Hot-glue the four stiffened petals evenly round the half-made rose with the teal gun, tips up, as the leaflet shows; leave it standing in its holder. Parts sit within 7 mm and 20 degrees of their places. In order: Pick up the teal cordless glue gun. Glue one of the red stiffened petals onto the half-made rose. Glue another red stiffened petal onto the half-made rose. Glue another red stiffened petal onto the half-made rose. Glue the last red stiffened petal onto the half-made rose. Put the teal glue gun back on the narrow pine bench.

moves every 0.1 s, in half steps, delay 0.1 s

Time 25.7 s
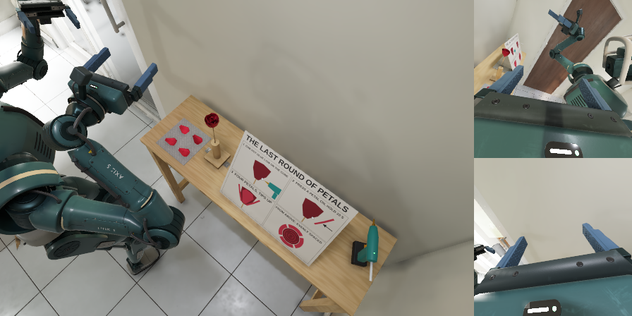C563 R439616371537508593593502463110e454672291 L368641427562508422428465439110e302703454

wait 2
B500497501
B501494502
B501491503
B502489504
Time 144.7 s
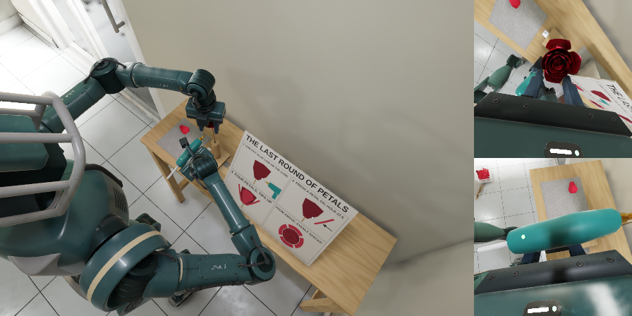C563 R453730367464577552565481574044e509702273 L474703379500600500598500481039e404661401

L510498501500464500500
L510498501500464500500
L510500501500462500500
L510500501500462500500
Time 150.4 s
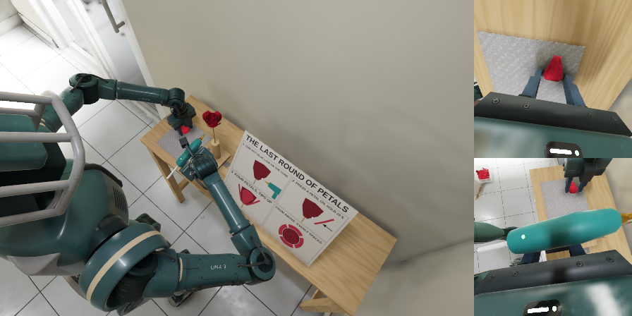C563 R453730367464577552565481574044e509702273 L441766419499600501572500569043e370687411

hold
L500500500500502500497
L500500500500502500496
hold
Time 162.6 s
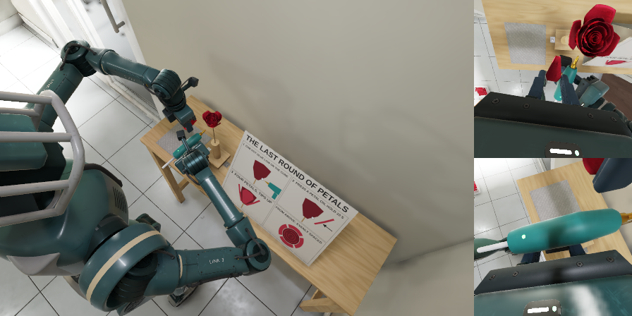C563 R452729372473577557576481562044e507704279 L456704382507600505563500422030e383654412

R495522497500500500509 L536528472
R499512498 L533524486500500500500
L527518499
hold
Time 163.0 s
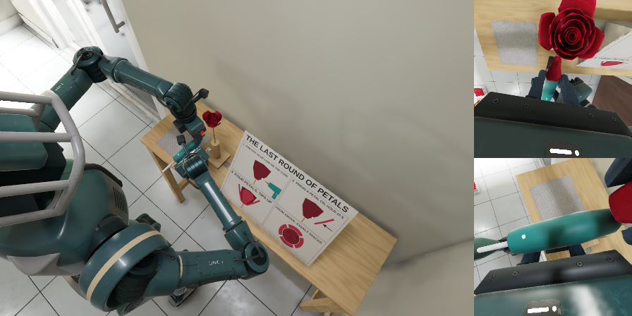C563 R451733371473577557576481562044e505706277 L463710377507600505563500422030e391657408

L506502502
R498498499
hold
hold
L505500503
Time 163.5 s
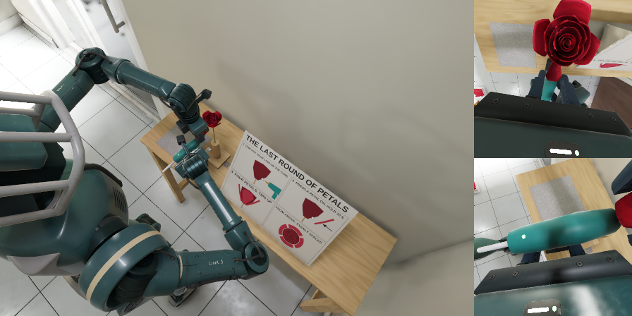C563 R451733371473577557576481562044e505707277 L464710377507600505563500422030e393658408

L511500507500498500500
L513498507
L509494506500498500500
L507488504
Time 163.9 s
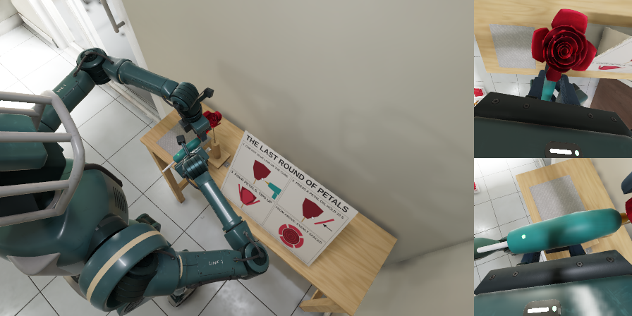C563 R451733371473577557576481562044e505707277 L466710379507600505564500423030e394658407

L504486501
L502486501
L501486502
L503486503
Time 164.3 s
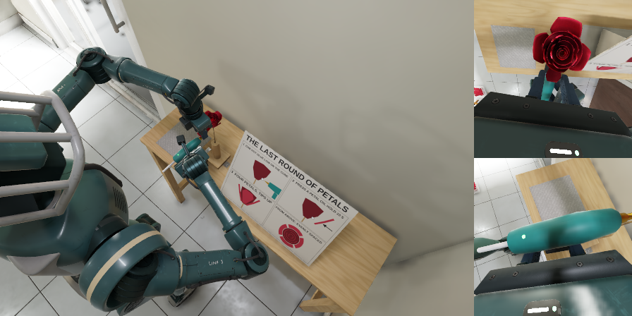C563 R451733371473577557576481562044e505707277 L467708379507600505564500423030e394656407

L505486503
L507486506
L507488506
L507490506
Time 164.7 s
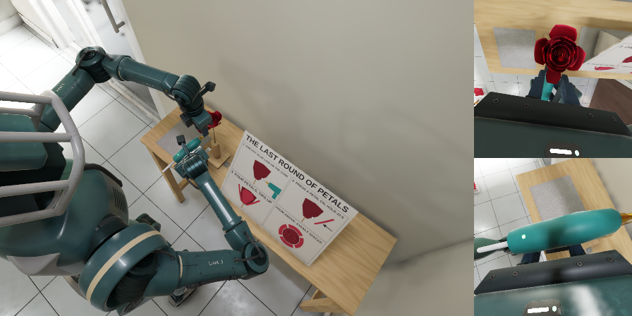C563 R451733371473577557576481562044e505707277 L468705380507600505564500423030e395655406

L507490506
L507490506
L509490506
L509492506
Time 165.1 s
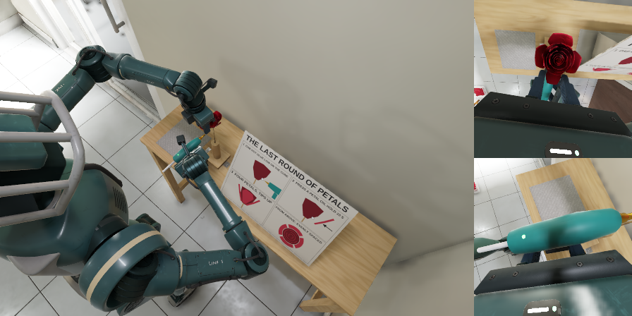C563 R451733371473577557576481562044e505707277 L469703381507600505564500423030e396654406

L509494506
L505496505
hold
L502498501
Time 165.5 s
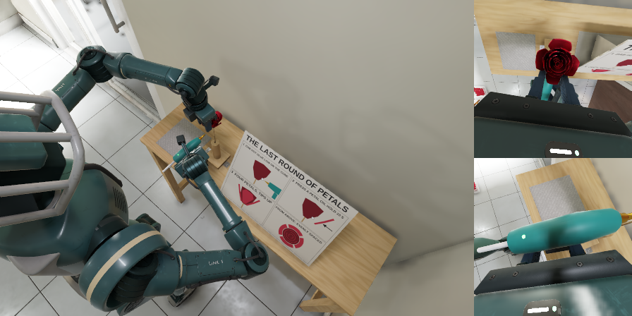C563 R451733371473577557576481562044e505707277 L470702383506600505564500423030e397653405

hold
R502498501
R503486503
R509474504
R511466507500498500500
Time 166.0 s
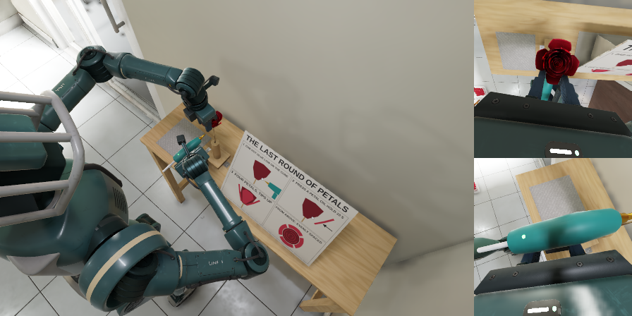C563 R451733372473577557576481562044e506706277 L471702383506600505564500423030e397653405

R513468507
R511478507500498500500
R511490507
R511496507
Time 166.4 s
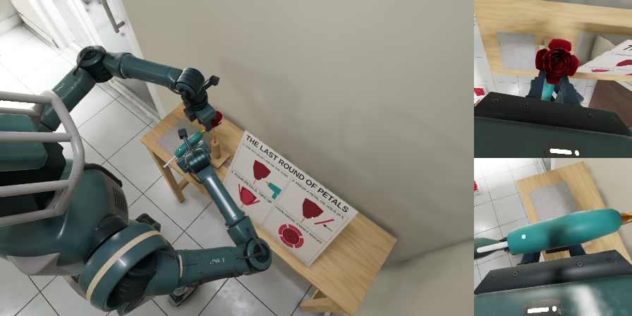C563 R453727373472577557575481563044e507703279 L471702383506600505564500423030e397653405

R509498506
hold
R503498503
hold
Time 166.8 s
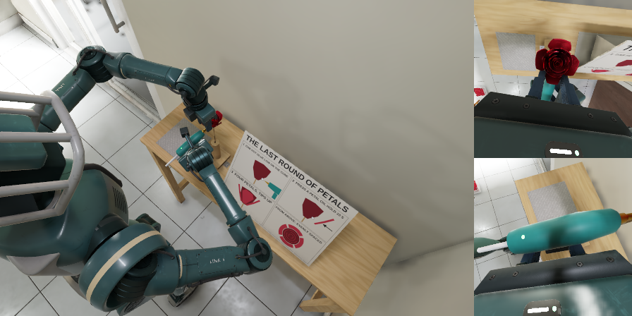C563 R455727374472577557575481563045e508703279 L471702383507600506564500423031e397653405

hold
hold
L500500500500500500509
hold
hold
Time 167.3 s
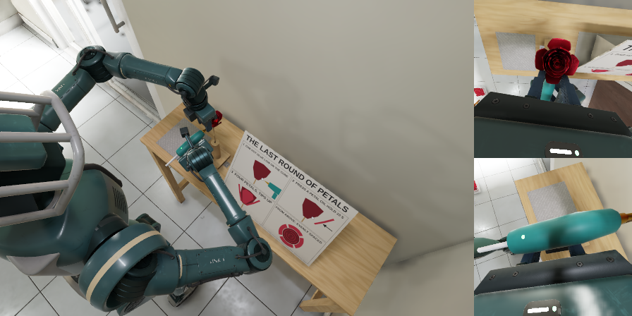C563 R455726374472577557575481563044e508703280 L471702382507600505564500423036e397653405

hold
hold
hold
hold
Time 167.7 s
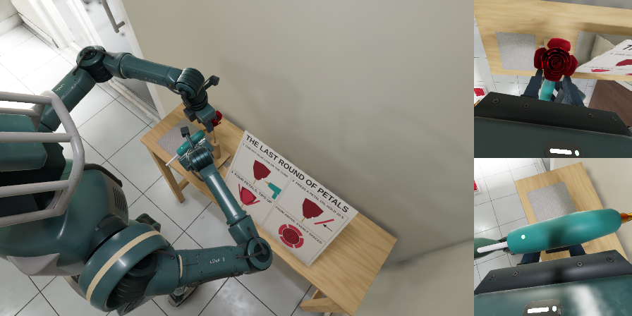C563 R455726374472577557575481563044e508703280 L471702382507600505564500423040e397653405

R502500501
hold
hold
hold
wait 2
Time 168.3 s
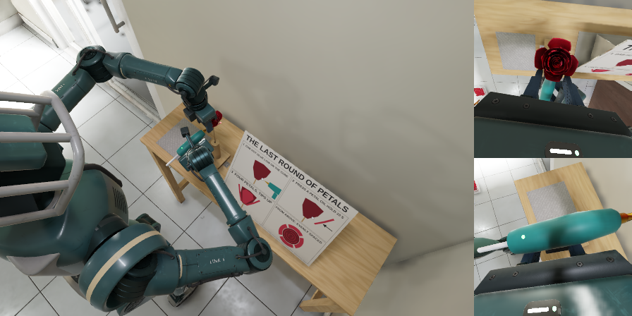C563 R455727374472577557575481563044e508703280 L471702383507600505564500423040e397653405

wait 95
R490498491
R478500482 L500500500500500500505
R468506473 L497500497
R466510472 L491496494500500500507
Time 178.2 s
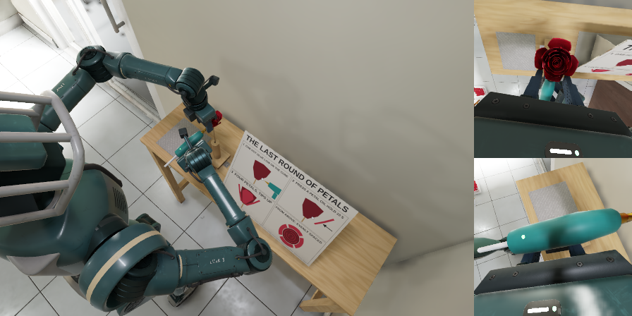C563 R453727373472577557575481563044e507703279 L470702382506600505564500423043e397653405

R471510476 L487482493
R478506482 L485466494
R488504489 L486454498
L489452503
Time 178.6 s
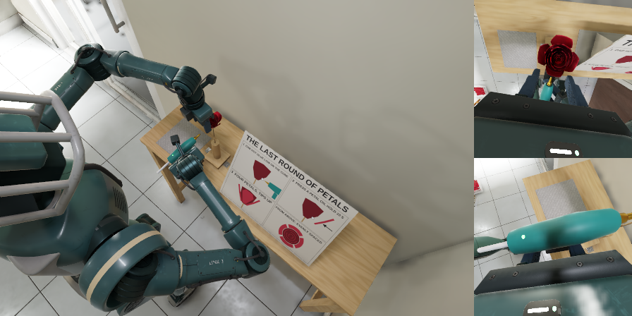C563 R447728368472577557575481563044e506706278 L468698381507600506564500423050e395652406

L492458506
L495470505
L498486501
L500496500
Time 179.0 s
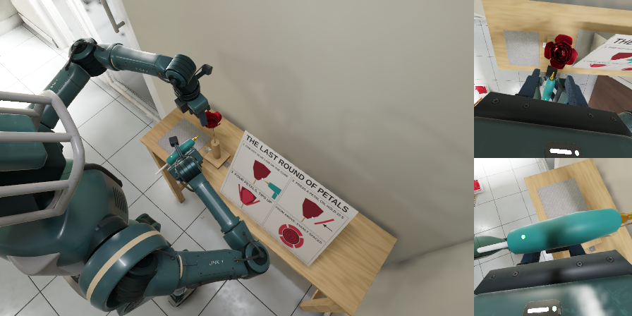C563 R447729367472577557575481563044e506706277 L467690382507600505564500423050e394648406

R500498500
hold
R501498498 L498500501
R506498483498498501500 L488502505502500499500
R513500466497494503500 L476506512503498497500
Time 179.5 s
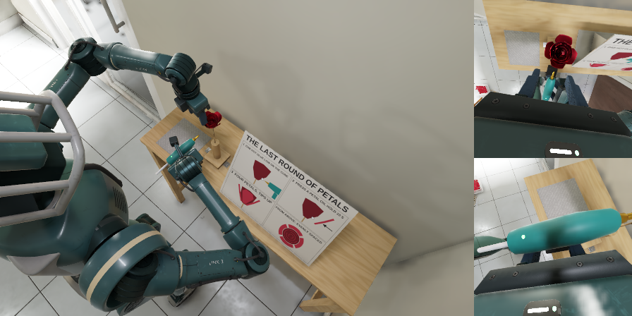C563 R447729367472577557575481563044e506706277 L466689382506600505564500423050e394647406

R523502444494490507500 L461512521503498495500
R530502425492488508500 L447516530506498493500
R538502411489486512500 L430522538508498492500
R539502407489486512500 L420524543509496490500
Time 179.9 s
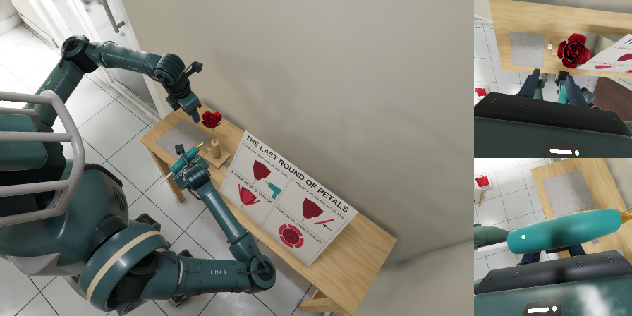C563 R451729357465578552572487568044e510702265 L459691386510599509565500424050e385649410

R537502415489488510500 L414524546509496490500
R529502429490488508500 L414524546511496490500e392514519
R519500449492492506500 L411526547511496490500e385516511
R513500466495494505500 L413526548511496488500e382518502
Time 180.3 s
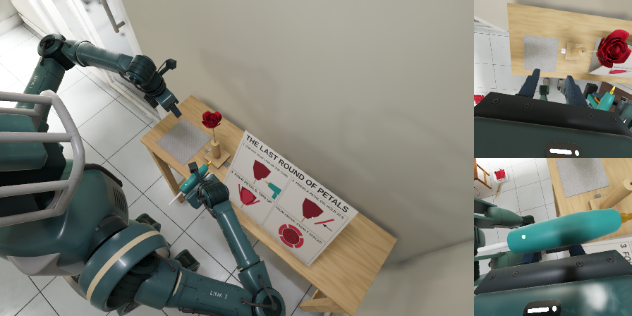C563 R459730339456579543566497575044e512692246 L442696396517597516567500426050e364652416

L413526548509496488500
R503500497 L414524546509496490500
L418522545510496492500
L426520538510498492500
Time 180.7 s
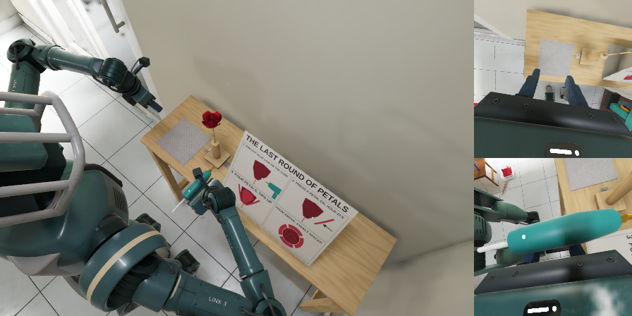C563 R460730335453579540564500577044e512689242 L424702405525594523569500428050e339657415

L442516530508498494500
L455514523505498495500
L471508517503498497500
L481506509
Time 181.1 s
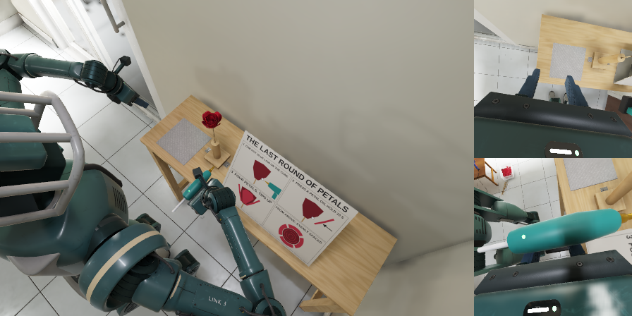C563 R460730335453579540564500576044e512689242 L411705412529591529570500429050e321660409

L493502504
hold
hold
B500499501
